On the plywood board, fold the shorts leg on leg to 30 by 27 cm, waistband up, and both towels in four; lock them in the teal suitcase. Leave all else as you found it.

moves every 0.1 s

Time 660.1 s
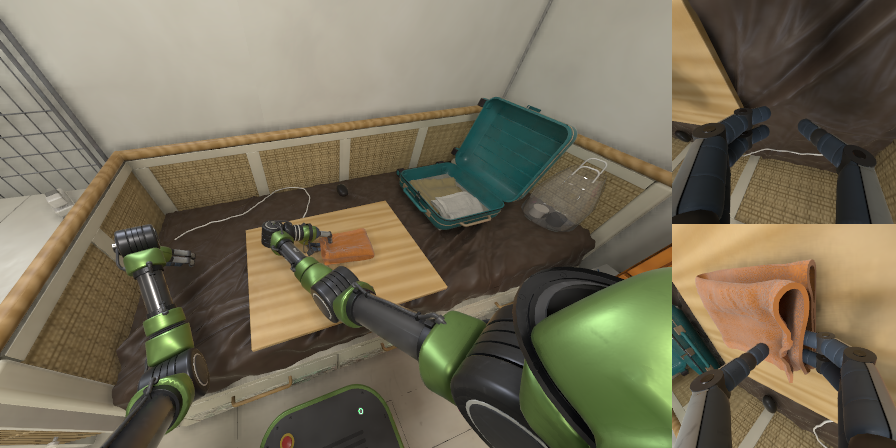C546 R491680393550582528418555486032t500475645i512524646m488524646e503625311 L371663359518590540403522493030t500524645i512477646m488477646e419643269 E482546

hold
hold
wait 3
R495499497499499503500
R489498494499499505500
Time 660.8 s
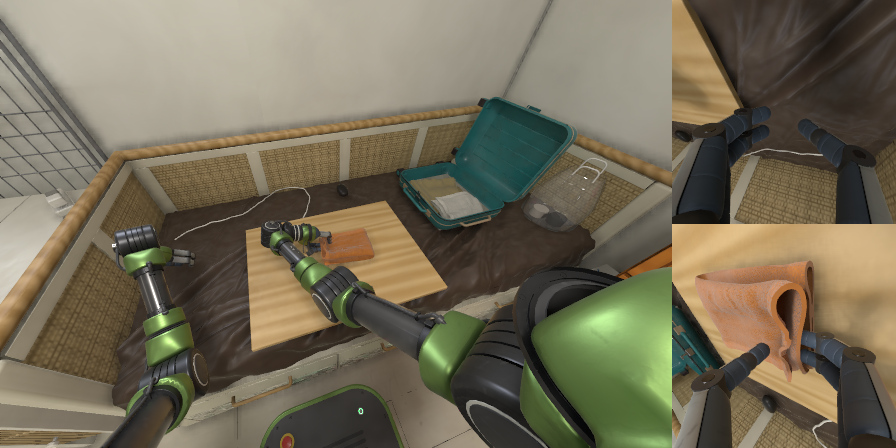C546 R490680392550582528418555486031t500475645i512523646m488523646e503625311 L371663359518590540403522493030t500524645i512477646m488477646e419643269 E482546

R484497491499498508500
R483495490499498510500
R485492491499498511500
R488488491498498513500
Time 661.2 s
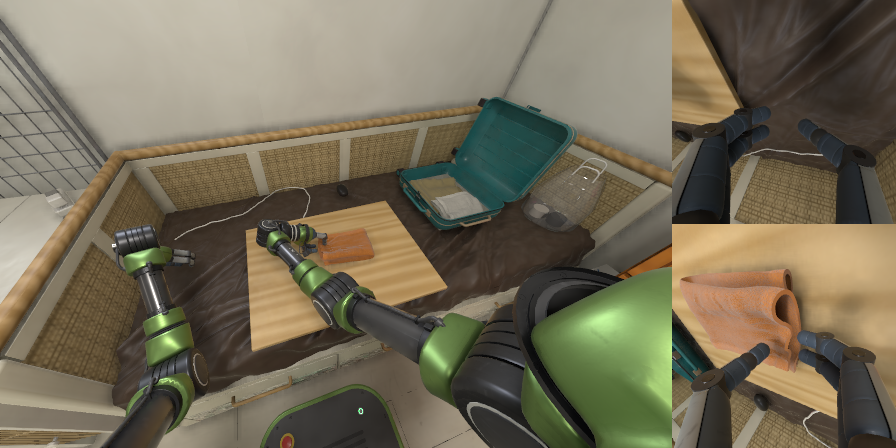C546 R485679390543586528414548484031t500476645i512523646m488523646e504628308 L371663359518590540403522493030t500524645i512477646m488477646e419643269 E482546

R491482492498498514500
R495476492499497514500
R499473494499497514500
R502473495500497514500
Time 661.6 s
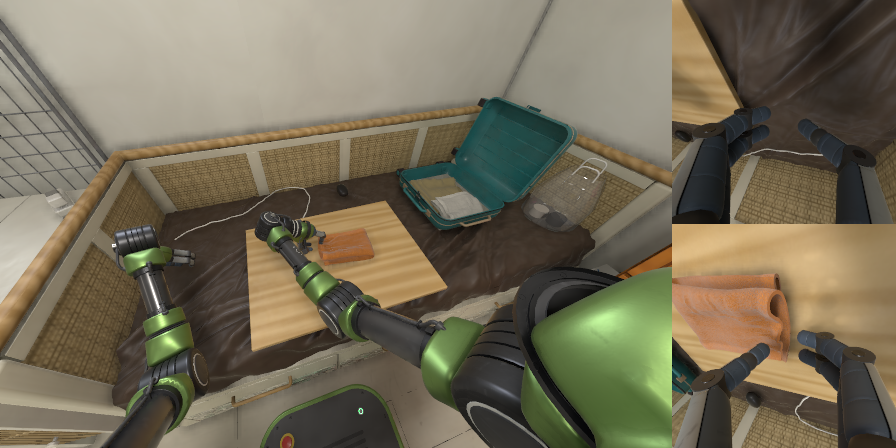C546 R481673387527592527408533480031t500476645i512523646m488523646e508634304 L371663359518590540403522493030t500524645i512477646m488477646e419643269 E482546

R506473498500498514500
R509474499500498514500
R511474500500498513500
R513476501500498512500
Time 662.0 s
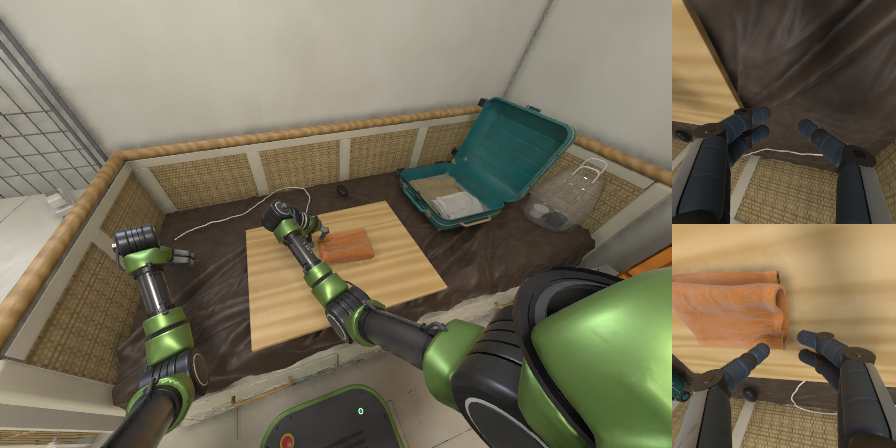C546 R483665387511595528404518478031t500476645i512523646m488523646e513637303 L371663359518590540403522493030t500524645i512477646m488477646e419643269 E482546

R514478502500498511500
R514481502500498509500
R510486502500499506500
hold
